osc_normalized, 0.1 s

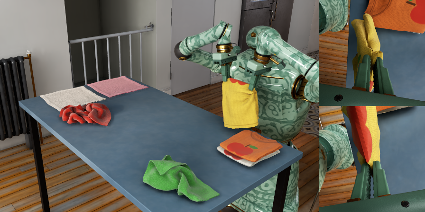R 443 -9 1048, -1 19 -98, 100 3 0, 7. L 440 132 1048, 0 -20 -98, 100 -4 1, 8. Base. Camera 1624 933 1553, -59 -70 -40, -77 64 0

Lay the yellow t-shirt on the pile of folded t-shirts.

[0.000, 0.000, 0.000, 0.000, 0.000, 0.000, 0.90, 0.000, 0.000, 0.000, 0.000, 0.000, 0.000, 0.87, -0.010, 0.020, 0.000]
